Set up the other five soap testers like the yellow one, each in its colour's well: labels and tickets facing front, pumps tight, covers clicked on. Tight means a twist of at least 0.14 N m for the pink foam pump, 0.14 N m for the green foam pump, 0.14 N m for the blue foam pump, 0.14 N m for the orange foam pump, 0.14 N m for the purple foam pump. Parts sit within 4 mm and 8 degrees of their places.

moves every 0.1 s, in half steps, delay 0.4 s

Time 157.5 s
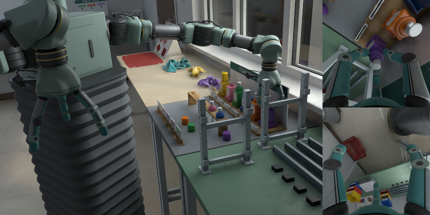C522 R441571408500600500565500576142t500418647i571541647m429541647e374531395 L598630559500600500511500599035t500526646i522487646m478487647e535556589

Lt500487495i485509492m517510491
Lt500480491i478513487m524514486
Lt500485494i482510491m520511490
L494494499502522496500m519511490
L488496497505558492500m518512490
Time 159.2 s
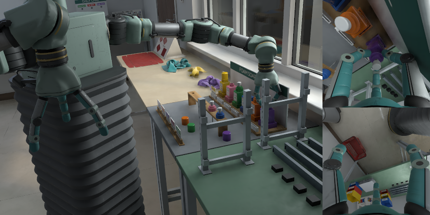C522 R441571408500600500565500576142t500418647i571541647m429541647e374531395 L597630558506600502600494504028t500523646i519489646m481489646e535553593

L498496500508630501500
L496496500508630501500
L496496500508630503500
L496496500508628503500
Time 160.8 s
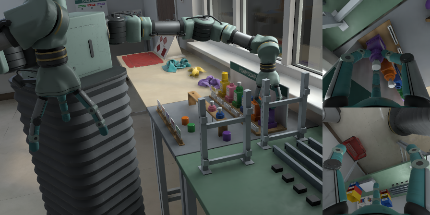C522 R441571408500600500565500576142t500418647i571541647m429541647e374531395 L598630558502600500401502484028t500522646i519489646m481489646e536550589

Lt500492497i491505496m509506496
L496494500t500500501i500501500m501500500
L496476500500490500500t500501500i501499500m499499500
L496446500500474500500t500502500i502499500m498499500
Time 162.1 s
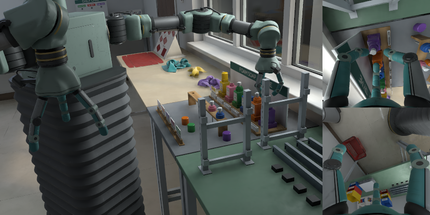C522 R441571408500600500565500576142t500418647i571541647m429541647e374531395 L596615558501600500424500435041t500529647i524486646m475486647e535543594

L496496500500360500500
L496496500500360500500
L496496500500360500500
L498496500500360498500
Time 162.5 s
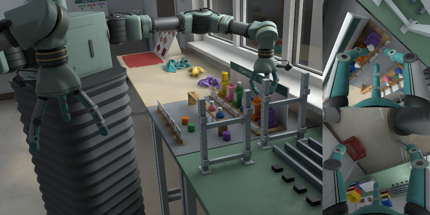C522 R441571408500600500565500576142t500418647i571541647m429541647e374531395 L594616557500600500497500400043t500529646i526485646m474485646e535544595

L498496500500360498500
L496496500500360498500
L496496500500360500500e503502490
L500496502500360500500
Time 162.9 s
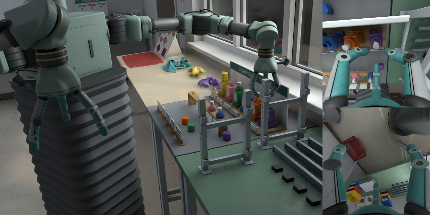C522 R441571408500600500565500576142t500418647i571541647m429541647e374531395 L594616558500600500573500431043t500529646i526485646m474485646e535546595

L510496503500360500500
L518508504500364500500
L521530506500370500500
L516550505500388500500
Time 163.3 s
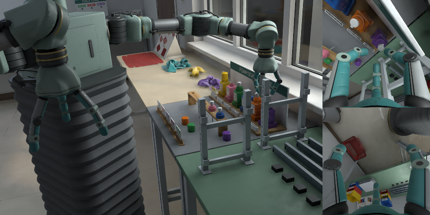C522 R441571408500600500565500576142t500418647i571541647m429541647e374530395 L594616558500600500598500519043t500529646i526485646m474485646e535547595

L508562503500414498500
L502560502500446498500
L498548502500472498500
L496530500
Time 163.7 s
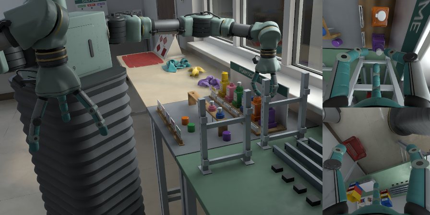C522 R441571408500600500565500576142t500418647i571541647m429541647e374530395 L597617558500600500562500578043t500529646i526485646m474485646e535549592

hold
hold
hold
Lt500496500i497501500m503502500
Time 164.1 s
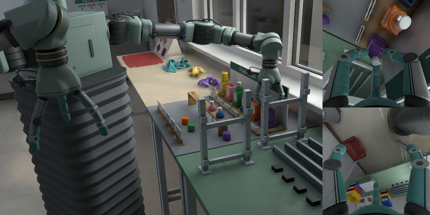C522 R441571408500600500565500576142t500418647i571541647m429541647e374530395 L599629559500600500525500597043t500529646i526485646m474485646e535556588

Lt500495500i496502500m504502500
Lm504502500
Lt500495500i496502500m504502500
Lt500495500i497502500m504502500
Lt500501500i496502500m504502500
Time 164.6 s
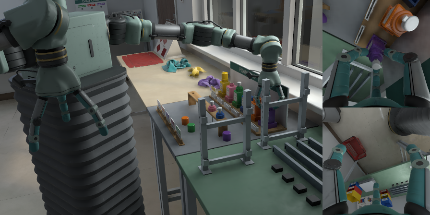C522 R441571408500600500565500576142t500418647i571541647m429541647e374530395 L598630558500600500525500597042t500528646i525486646m475486646e535556588

Lt500496498i495503498m505503498
Lt500488495i486509493m515509493
Lt500479490i477513486m523514486
Lt500479490i475514485m525515484
L496496500500506500500
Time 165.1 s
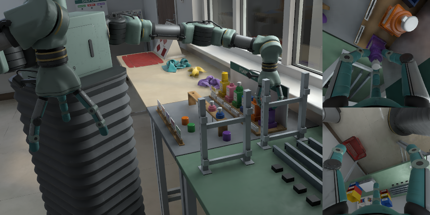C522 R441571408500600500565500576142t500418647i571541647m429541647e374530395 L598630559500600500525500597032t500524647i521488647m479488647e535556588

L490496499503538494500
L484496499505578490500
L484494499507612489500
L488494499506628495500
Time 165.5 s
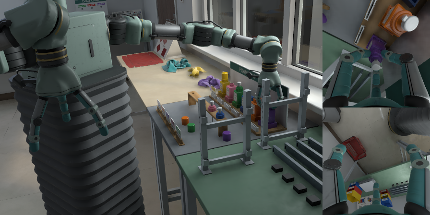C522 R441571408500600500565500576142t500418647i571541647m429541647e374530395 L599630559500600500525500597028t500521646i519489645m481489646e535556588

L494496499508634499500
L498496500508636501500
L498496500508638503500t500480490i477515486m525513485
L496496500508638503500
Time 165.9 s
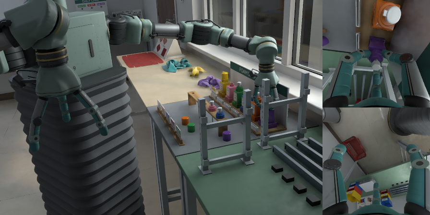C522 R441571408500600500565500576142t500418647i571541647m429541647e374530395 L597630558506600502566495575027t500521646i519488645m480490646e534555593

L496496500508638503500
L496496500508638501500
L496496500508638501500
L496496500508640501500
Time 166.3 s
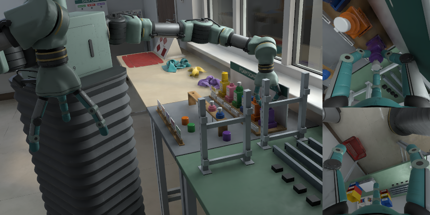C522 R441571408500600500565500576142t500418647i571541647m429541647e374530395 L597630558506600502600495493027t500521646i519489645m481489646e535553593

L496496500508640501500
L496496500508638503500
L496496500508638503500
L498496500508638501500
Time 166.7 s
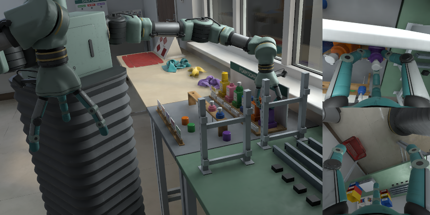C522 R441571408500600500565500576142t500418647i571541647m429541647e374530395 L597630558506600502570497429027t500521646i519489645m481489646e535552593

L498496500508638501500
L496496500508638501500
L496496500508638501500i479517486m526511485
L496496502508638503500
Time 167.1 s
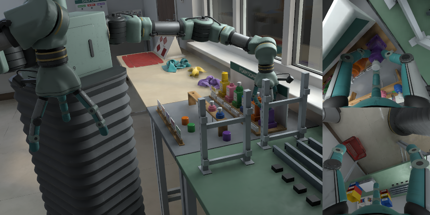C522 R441571408500600500565500576142t500418647i571541647m429541647e374530395 L597631558506600502484502401027t500521646i519488645m481489646e535551592

L502496504505628508500i483521486m529508484
L508496503501612512500i484525486m529503486
L508496501499576512500i486530486m528498488
Li486533485m523493491
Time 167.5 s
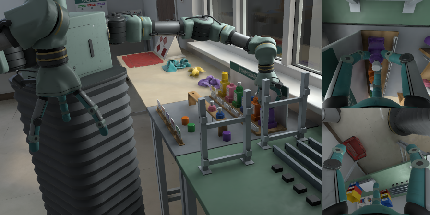C522 R441571408500600500565500576142t500418647i571541647m429541647e374530395 L597631558506600501423505436028t500521646i515484645m478494646e535550592

Lt500480490i488536485m522489492
Li489537484m522487492
Lt499479489m522485493
Lt499483492i490529489m517491495
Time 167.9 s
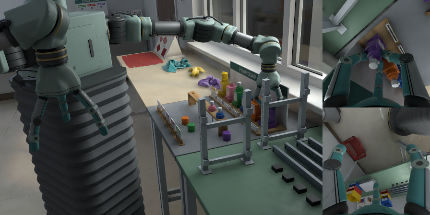C522 R441571408500600500565500576142t500418647i571541647m429541647e374530395 L598631559500600500401500490025t500521646i514478645m484502642e536551588

L498494498t500493497i495508497m505502498
L498490498t500500499i500498500m500503499
L496468498t500501499i502498500m498503499
L494442501t500502499i504498500m497502499
